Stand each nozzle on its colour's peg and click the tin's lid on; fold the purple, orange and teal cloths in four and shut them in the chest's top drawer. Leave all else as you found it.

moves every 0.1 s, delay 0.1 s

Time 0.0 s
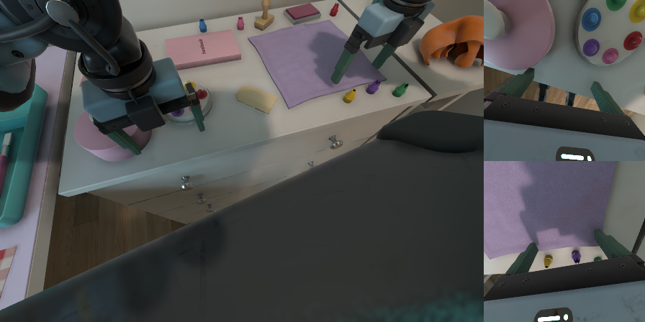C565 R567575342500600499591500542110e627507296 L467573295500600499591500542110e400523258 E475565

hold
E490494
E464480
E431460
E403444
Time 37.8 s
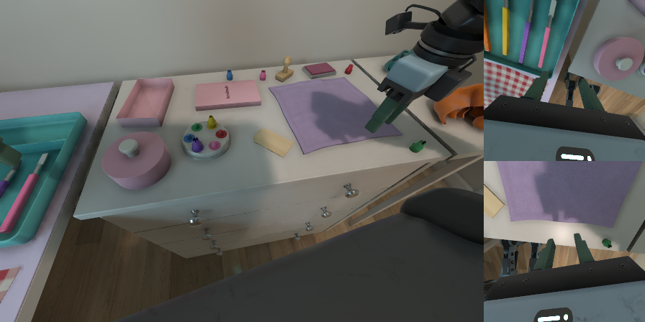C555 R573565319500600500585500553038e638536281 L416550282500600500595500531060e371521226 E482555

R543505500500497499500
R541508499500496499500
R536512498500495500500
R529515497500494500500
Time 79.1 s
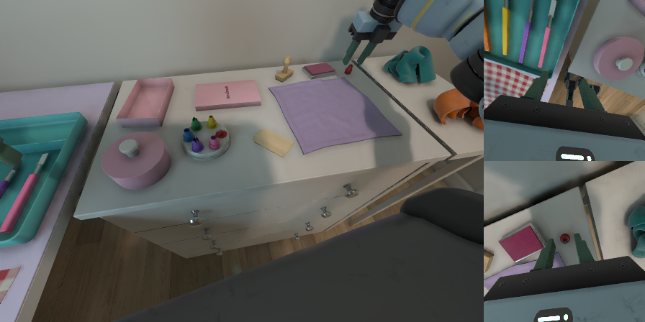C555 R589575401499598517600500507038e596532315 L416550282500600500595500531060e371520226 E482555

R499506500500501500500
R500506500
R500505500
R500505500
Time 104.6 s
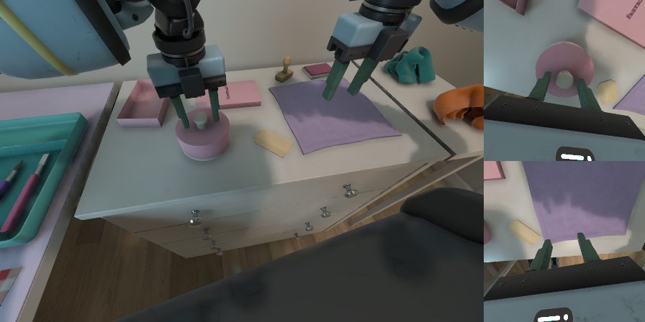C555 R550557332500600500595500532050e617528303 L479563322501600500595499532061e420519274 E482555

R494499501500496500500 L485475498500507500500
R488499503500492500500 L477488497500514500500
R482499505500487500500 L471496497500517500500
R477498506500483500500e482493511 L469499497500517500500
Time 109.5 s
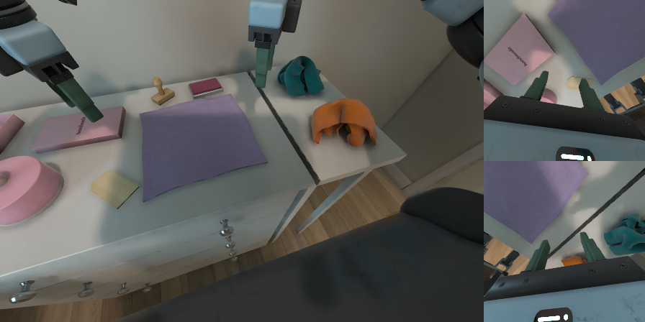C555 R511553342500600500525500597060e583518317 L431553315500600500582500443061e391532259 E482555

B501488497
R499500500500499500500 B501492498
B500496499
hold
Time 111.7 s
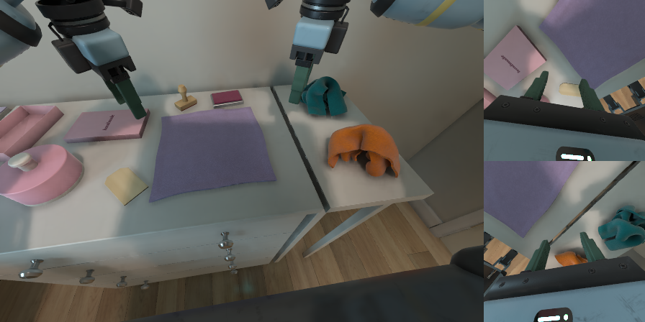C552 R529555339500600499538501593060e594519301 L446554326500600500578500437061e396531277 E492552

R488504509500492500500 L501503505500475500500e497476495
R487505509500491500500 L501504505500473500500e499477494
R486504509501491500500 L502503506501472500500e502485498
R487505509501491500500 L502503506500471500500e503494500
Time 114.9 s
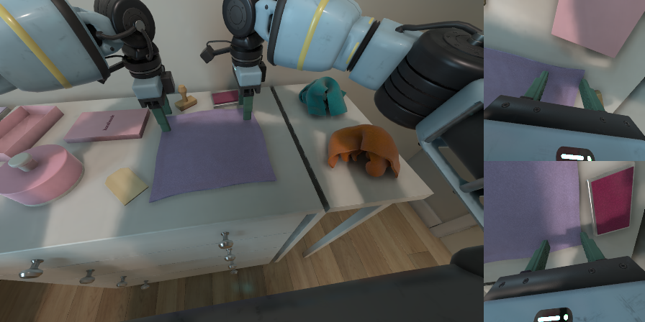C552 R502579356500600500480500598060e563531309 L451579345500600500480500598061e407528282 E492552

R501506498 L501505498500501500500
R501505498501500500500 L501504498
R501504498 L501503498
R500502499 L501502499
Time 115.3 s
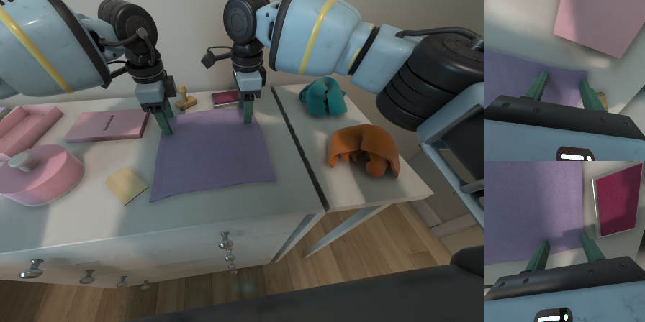C552 R502581355500600501480499598060e564533309 L451581344500600500481500598061e406529282 E492552

hold
hold
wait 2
R500502500 L500501500
R500503500 L500502500
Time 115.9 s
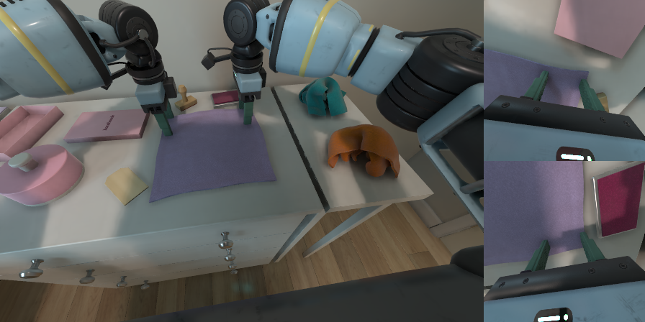C552 R502582355500600501480499598060e564533309 L451581344500600500481500598061e406529282 E492552

R500504500 L500503500
R500503500
R500504500
L500503500
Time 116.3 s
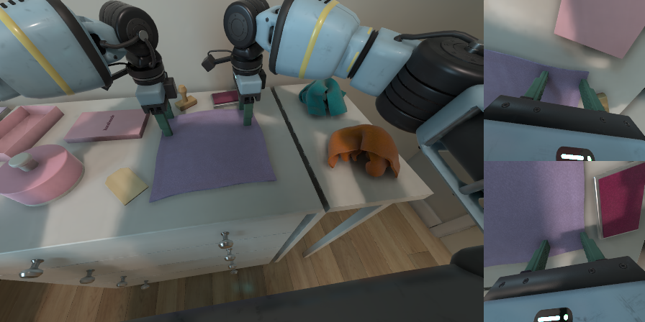C552 R502583355500600501480499598060e564533309 L451581344500600500481500598061e406529282 E492552

hold
R500504500500500499492 L500503500499500500490
R500504499 L501504499499500500490
R501503497500500500490 L501503497500500500490
R501503496 L501503496500500500494
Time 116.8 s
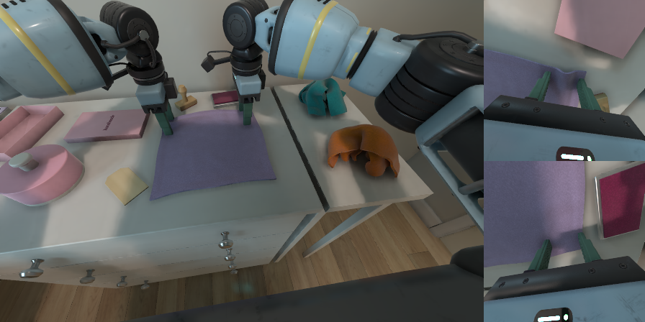C552 R502583355500600501480499598046e565533309 L451581344500600500481500598049e406529282 E492552

R501504497499500500492 L500504496500500500490
R501504497 L500503496
R501504496500500500493 L500503496500500500490
R501504496 L501504496500500500490
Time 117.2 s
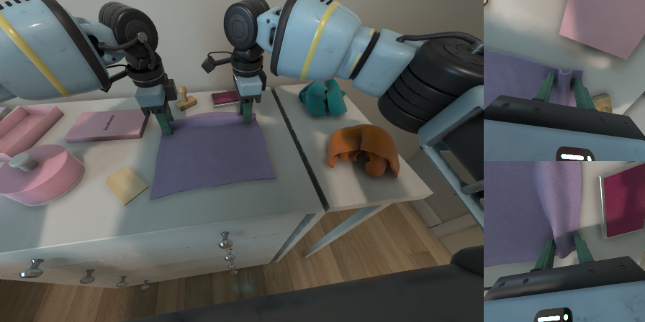C552 R502583353500600500480500598031e566534309 L452581342500600500481500598032e405529281 E492552

R501503496500500500492 L501503497500500500494
R501504496 L500503496
R501504496499500499493 L500504496499500500490
R501503496 L501503496
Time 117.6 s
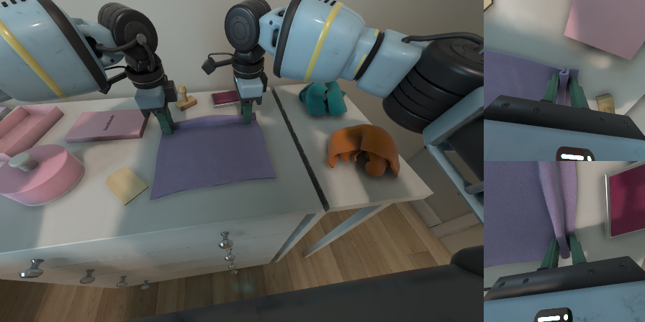C552 R503583351500600501480499598016e568534309 L452581341500600500481500598017e404529281 E492552

R501504496500500500494 L501503496500500500492
R501504496 L501504496
R502503496499500500495 L500504496499500500495
R501503496499500500495 L500503496499500500495
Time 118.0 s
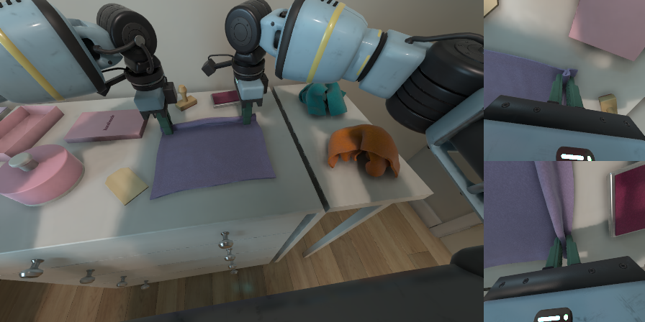C552 R503583350500600501480499598007e569534309 L452582339500600501481499598007e403529281 E492552

R501504496 L500503496
L500504497
hold
hold
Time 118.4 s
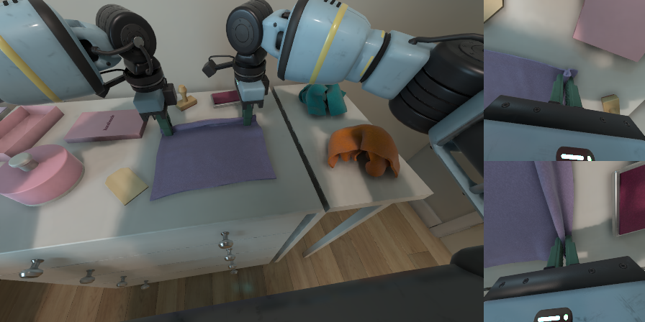C552 R503583349499600501480499598007e570534309 L452582338500600500481500598007e402529280 E492552

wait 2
R501499498500500499500 L500500498500500500500
R501495496501500499500 L500496497501499500500
R501490495502500500500 L500490495502499500500
R501485494503500501500 L501485494503500501500
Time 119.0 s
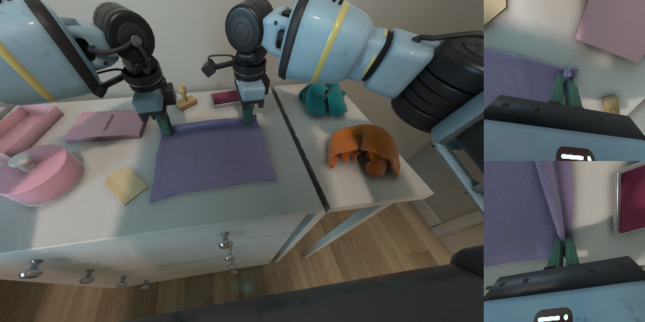C552 R504581347500600502480498598006e571532308 L453579336500600502480498598006e401528279 E492552

R502484493504500501500 L502484493505500501500
R502486492505500501500 L502485492506500501500
R502487490507500501500 L501487491507500501500
R502488489508500501500 L502488490508500502500
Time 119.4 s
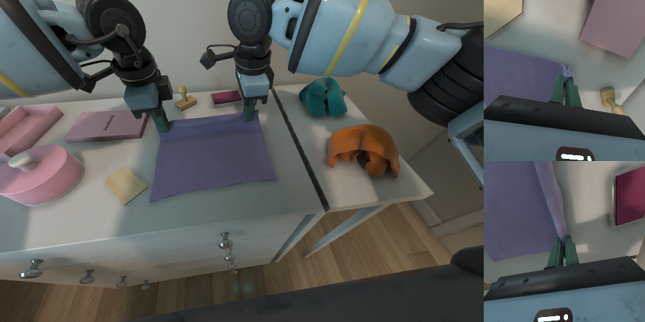C552 R504574344498599510480490597006e576529308 L453573333498599510480489597006e397524276 E492552

R502490488508500502500 L502489488508500502500
R502491487508500502500 L503491488508500502500
R502493487508501501500 L502493488509500501500
R502495487508500501500e513493496 L503495487509500501500
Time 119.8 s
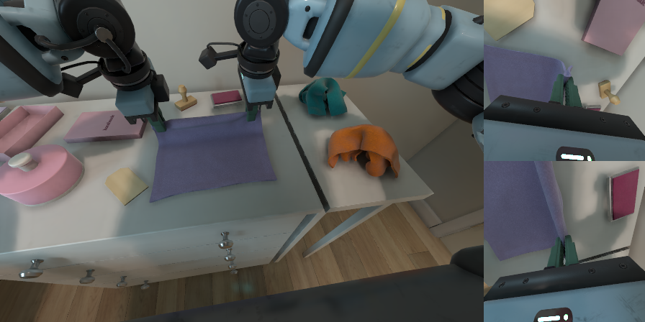C552 R505570338496597523481477595006e582527306 L454569328495597523481477595006e393521273 E492552

R503497487508500502500 L502496486508500502500
R503498486509500502500 L503497486508500502500
R503500486509500502500 L503499487509500502500
R502501486508500501500 L503501487509500502500
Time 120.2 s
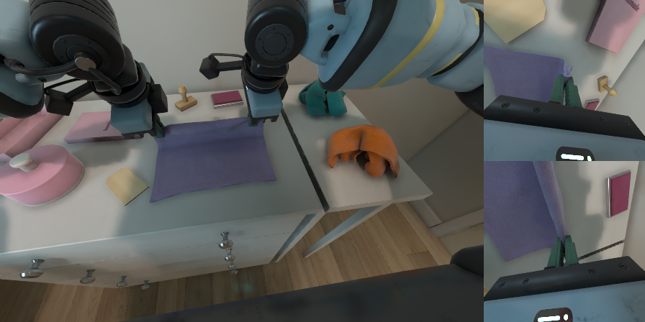C552 R506570333493593536481464591006e587526305 L456569322493593535481464591006e390520270 E492552

R502503486508500501500 L503503487508500501500
R502506486508500501500 L502505487508500501500
R503507487508500502490 L502507487508500502500e497498497
R503508487507500502500e506501498 L503508486508500502500
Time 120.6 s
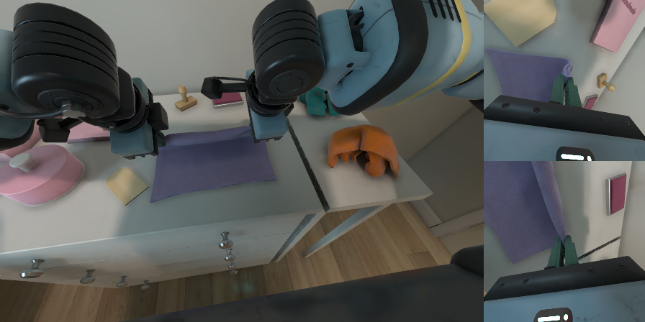C552 R508572327491588547482452586005e590526304 L457571316490588547482452586006e389519268 E492552

R503509488506500501500 L504508487506500501500
R502510488506500501500 L503510488505500501500
R502511489504500501500 L502511490504500501500
R502509491503500500500 L502509491503500501500
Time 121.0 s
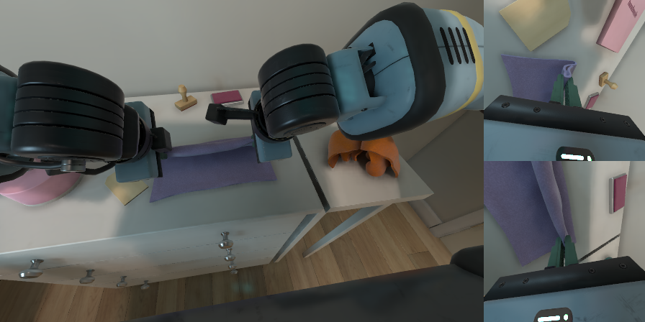C552 R509575322489584553483446582005e591527304 L458574311489584553483446582006e389520268 E492552

R501507494502500500500 L501507493502500500500
R500505496502500500500 L501505496
R500503498 L500503498501500500500
hold
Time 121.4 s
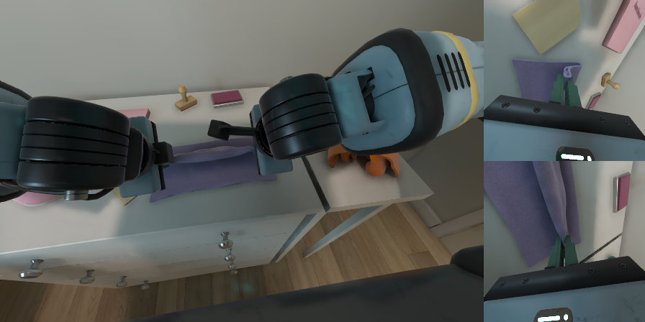C552 R509578319489582556483443580005e591529304 L458577309489582556483443580006e389522269 E492552

hold
hold
R500499502500500500511 L500499502500500500511
R499498504500500500523 L500498503500500500522
R499497505 L499497504
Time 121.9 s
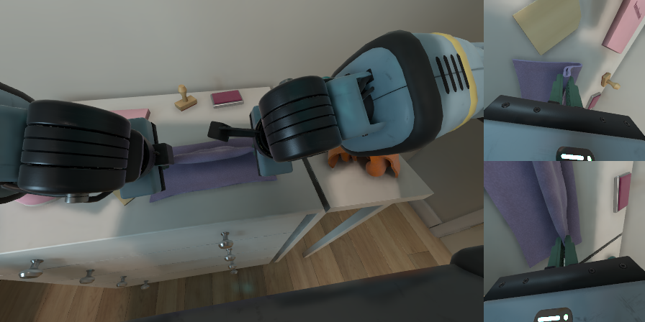C552 R509578320489582556483443581014e591529304 L458576309489582556483443580023e389522269 E492552

R499497505500500500517 L499497504500500500511
R499497505 L499498504
R499497505500500500512 L499498504500500500511
R499497505 L499497504
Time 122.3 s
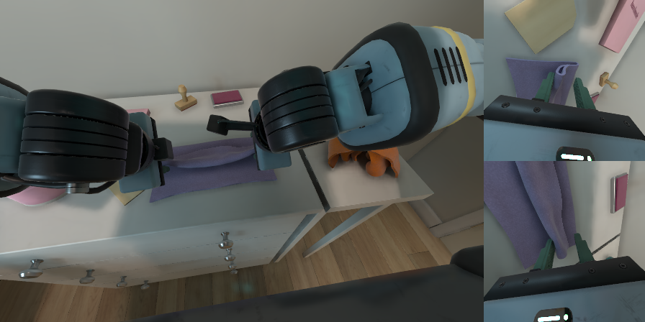C552 R508576322489582556483443581045e591528304 L458575311489582556483443580046e389521269 E492552

R499498504 L499497504
R500498503
R500499501 L500500501
hold
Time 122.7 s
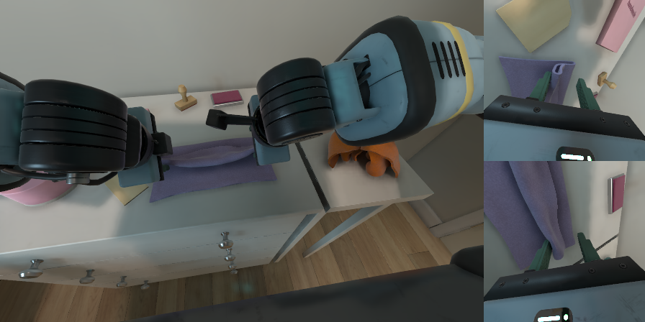C552 R508576323489582556483443581051e591528304 L457574312489582556483443580050e388521269 E492552

hold
R500501499497500500508 L500501499497500500509
R500502497493500499516 L500502497493501499517
R501503496490500498500 L501503496489501498500
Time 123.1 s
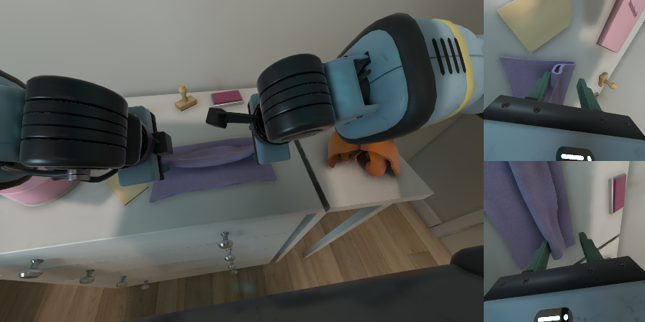C552 R508576323490585552483447583067e591528304 L458575312489585552483447583066e388521269 E492552

R501504495488500498508 L501504495487500498509
R501505494486500498500 L501504494486500497500e501499500
R501504494486500498509 L501504494486500497508
R501504494486500497500 L501504494486500498500
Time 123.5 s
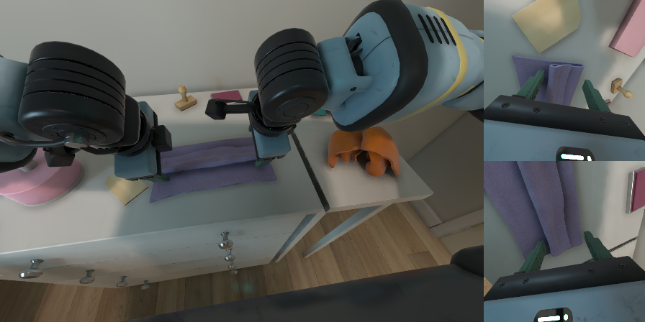C552 R509578320493594534481465592084e590529305 L458576309493594534481465592083e388521269 E492552

R501504494486500497508e497499501 L501504493486500498509
R501503494486500498500 L501503494486500497500
R501502494486500498508 L501503494486501497508
R501503495488500498500 L501504494487501498500
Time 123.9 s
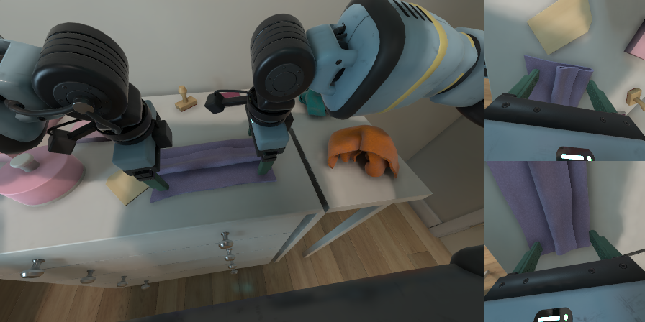C552 R509580318497599514480486597100e588530306 L459578307497599513481486597100e389524270 E492552

R501503496489500498500 L500503495489500498500
R501502496492500498500 L500501497492500498500
R501501497494500499500 L500501498495500499500
L501501498497500500500
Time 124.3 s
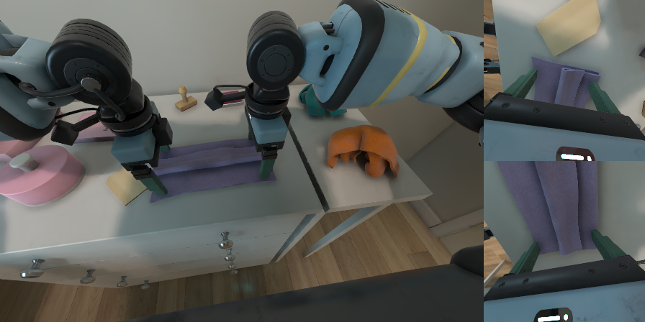C552 R510580316499600501480499598100e587532306 L459579305500600501481499598100e390525271 E492552

hold
hold
hold
R500501497500500499500 L500500498
R501502494 L501501494501499500500
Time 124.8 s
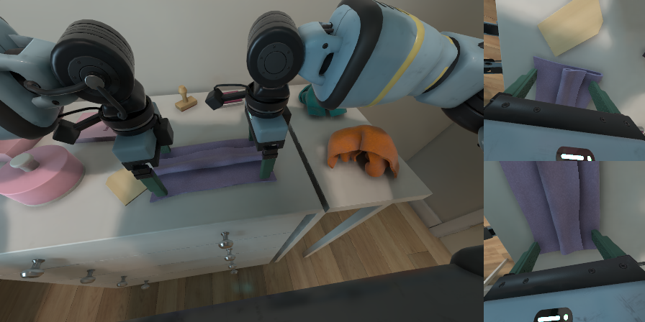C552 R510581316500600500480500598100e587532306 L459579305500600500481500598100e390526271 E492552

R502502490 L501501490
R502502488 L502501488
R502501487 L503500488
R502500487 L503500487
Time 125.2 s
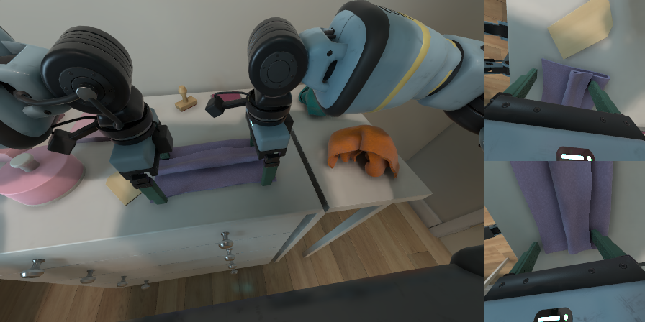C552 R511581311500600500480500598100e588532306 L460580300500600501480499598100e389525271 E492552

R503500487 L502500487
R503500487 L502500487
R502500487 L503500487
R502500487 L503500487e499495498
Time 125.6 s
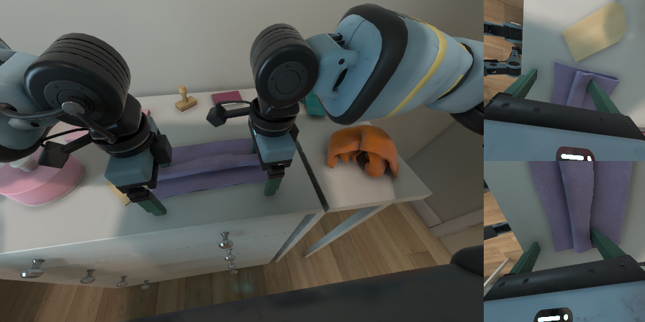C552 R512581305500600500480500598100e589532305 L461580294500600501480499598100e388525270 E492552

R502500488 L502500488
R502500490 L502500490
R501500493e502495499 L502500493
R501500495e501496499 L501500495500500499500
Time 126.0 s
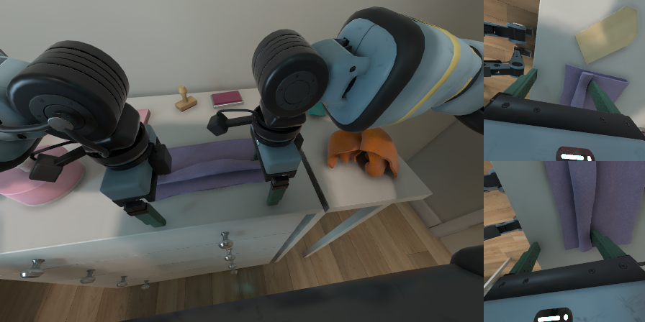C552 R513581301500600500480500598100e590532305 L462580290499600500480499598100e388524269 E492552

R501500497 L501500497
hold
hold
hold
hold
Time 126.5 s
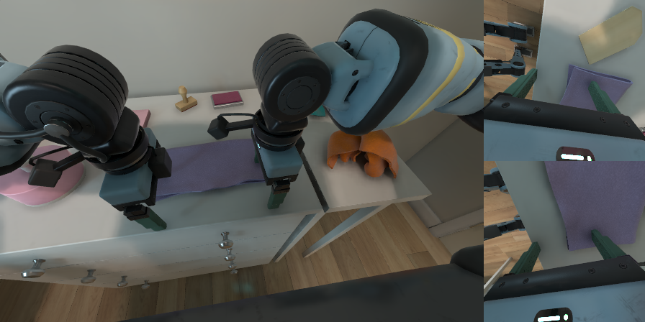C552 R513582300500600500480500598100e590532305 L462580289500600500480500598100e388524269 E492552

R500498500500501500460 L500499500500501500460
R499491501500504500500 L499491501500504500500
R499483502500508500500 L498481502500508501500
R498477504500512500500 L495473502499512501500
R497476506500515500500 L492472500499515501500
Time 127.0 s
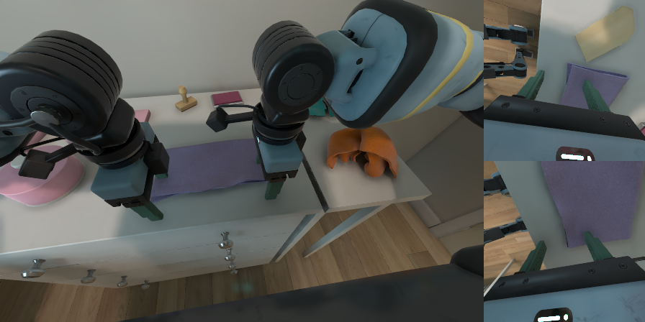C552 R512577301500600500489500599060e589528305 L461575290500600500488500599061e388521268 E492552

R495481509500516500500 L483479498500517501500
R493490511500516500500 L474489495501517502500
R491496513500516500500 L469496493502517502500
R490498514500516500500e491495501 L468498493501517502500
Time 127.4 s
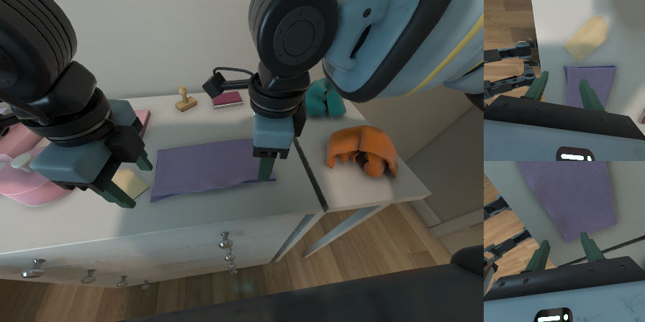C552 R510570305500600500512500599060e586525305 L453567288498600501513499599060e381521261 E492552

R491498514500516500500e491494501 L467498493501517502500e478505474
R491498514500516500500e491495501 L467497492501517502500
R491498514500516500500 L468497492502517502500
R490499514500516500500 L468498493501517502500
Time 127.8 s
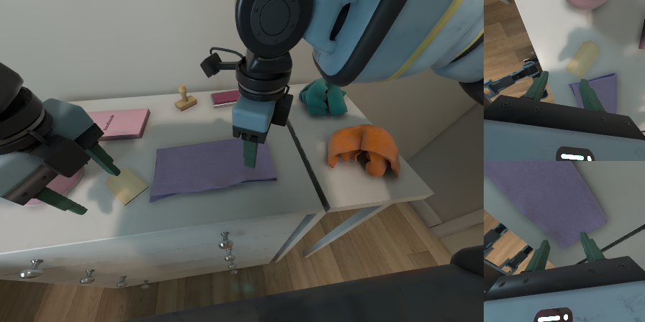C552 R506568311501600500536500593060e582522305 L439565284497600504538498592060e371523249 E492552

R490498514500516501500 L468498493501517502500
R491498514500516501500 L468498493501517502500
R491498514500516500500 L468498492501517503500
R491499515500517500500 L468498492501517503500
